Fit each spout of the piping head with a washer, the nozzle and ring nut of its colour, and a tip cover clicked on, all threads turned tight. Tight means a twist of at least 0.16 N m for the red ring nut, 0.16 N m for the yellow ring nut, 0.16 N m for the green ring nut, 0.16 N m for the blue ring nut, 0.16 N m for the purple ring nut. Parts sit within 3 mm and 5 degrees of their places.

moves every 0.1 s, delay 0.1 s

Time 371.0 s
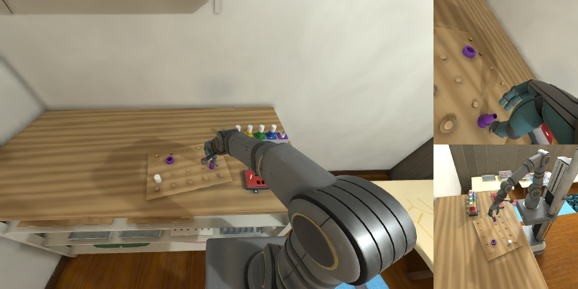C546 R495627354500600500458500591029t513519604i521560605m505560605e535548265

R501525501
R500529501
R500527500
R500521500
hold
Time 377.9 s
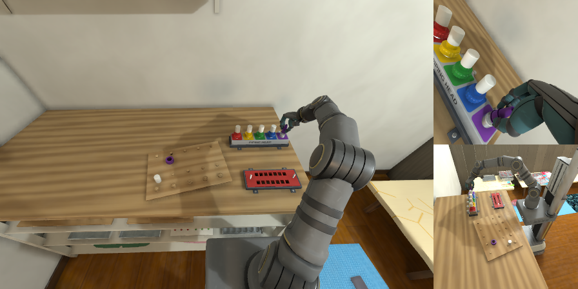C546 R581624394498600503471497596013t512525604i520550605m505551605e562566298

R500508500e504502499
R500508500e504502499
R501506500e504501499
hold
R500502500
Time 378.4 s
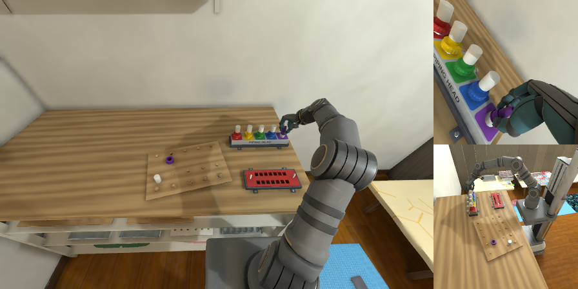C546 R581626394498600503471497596013t512525604i520550605m505551605e563566298

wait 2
Rt500509498i499495499m500496499
R500501500500499500500t500503499i500498499m500498499
Rt500499500i500501500m500501500
R500499500500498500500t501500500i500500499m500500499
R500492500t500499500i500501500m500501500
R500483500t500499500i500501500m500501500
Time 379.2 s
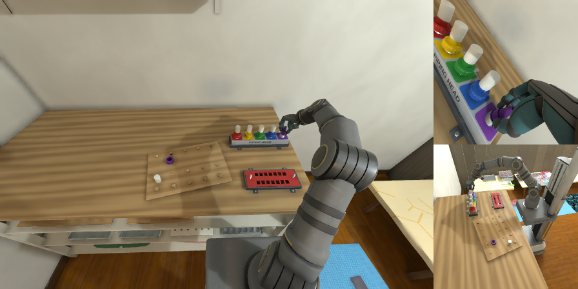C546 R581627394498600503470497595016t512523604i520552605m505552605e563566298

R500469500t500496500i500505500m500505500
R496458499t500489500i500514500m500513500
R482454496500499500500t500488500i500514500m500514500
R464457491499497500500t500492500
R446472487499495500500
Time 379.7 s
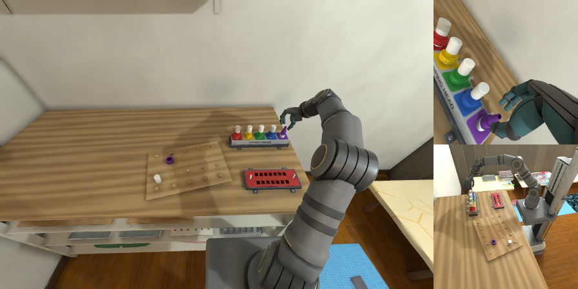C546 R580616394498600503469496595035t513515604i520563605m505563605e561564297

R433487484499493500500
R427500482499493500500
R425507481500492500500m501500500
R425510481500493500500
R425511481500492500500
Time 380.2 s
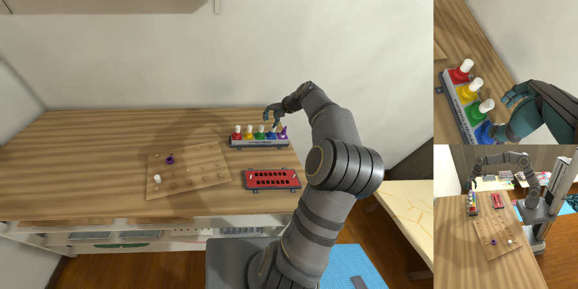C546 R554610388499600502461497592043t512511604i520567605m505567605e550555287

R425511481499492500500
R425511481499492500500
R425511481499492499500
R425511481499493499500
R425511481500492500500
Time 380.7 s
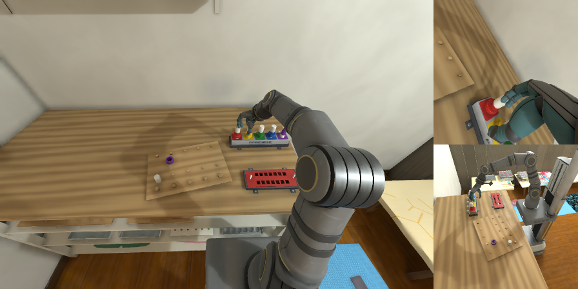C546 R528614382499600502453498588043t512511604i520567605m506567605e544552283

R425511481500492500500
R425511481500492500500
R425510481499493500500
R425511481499493500500
R424510481499492500500
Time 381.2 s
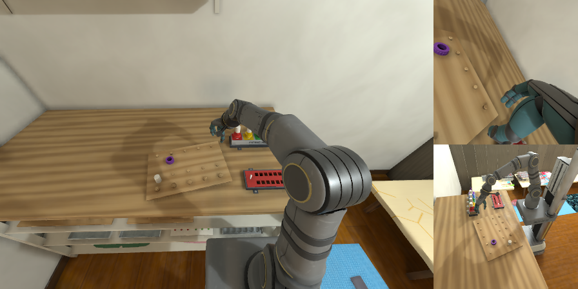C546 R496619374500600501443499582043t512511604i520567605m506567605e537552282

R425511482500492500500
R425511481500492500500
R426510482500493500500
R428510482500493500500
R436510484500494500500
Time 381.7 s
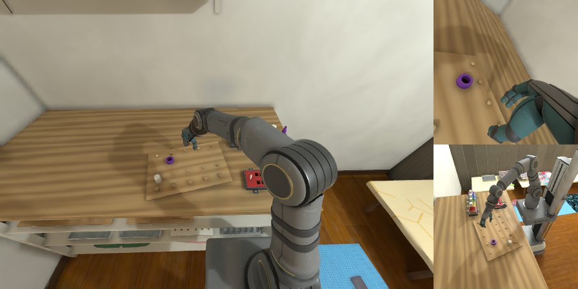C546 R470623368500600500436500577043t512511604i520567605m506567605e531554286

R446509486500494500500
R460509490
R473508493500497501500
R486507496500498501500
R494503498
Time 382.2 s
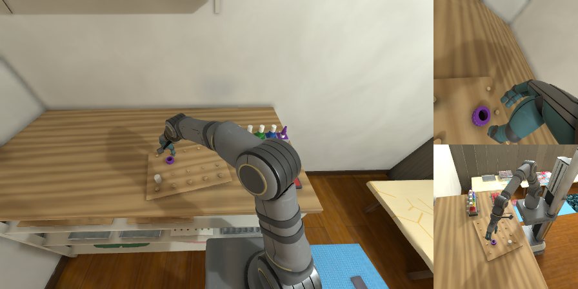C546 R450627363501600500431500572043t512511604i520567605m506567605e522558291

hold
R500500500
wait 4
R502499501
hold
hold
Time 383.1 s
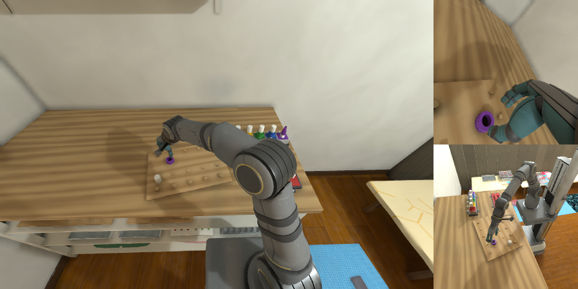C546 R448628362500600500430500571043t512511604i520567605m506567605e521559292

hold
R501508500
R501517500
R502527500
R501531500
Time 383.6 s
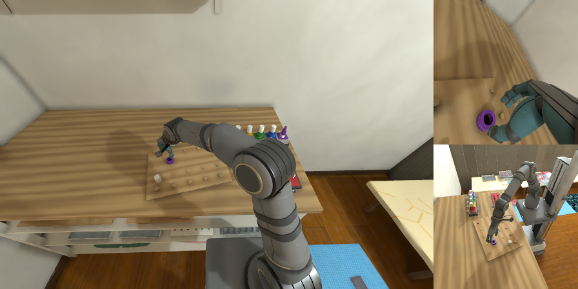C546 R448630362500600500430500571043t512511604i520567605m506567605e521559292

R501529500
R501522500
R501513500
hold
R501502500
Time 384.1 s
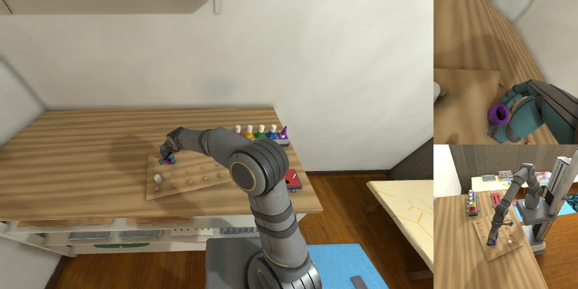C546 R448640362500600500430500571043t512511604i520567605m506567605e520561294

Rt500503500i500497500m500498500
Rt500505500i500495500m500495500
hold
Rt500505500i500495500m500495500
Ri500495500m500496500
